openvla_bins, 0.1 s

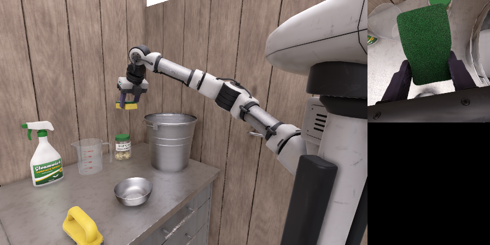R -240 -78 787, -36 75 55, 74 -13 66, 49. Camera 453, 4 -97 -23

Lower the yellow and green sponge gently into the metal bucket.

151 123 148 127 130 128 111
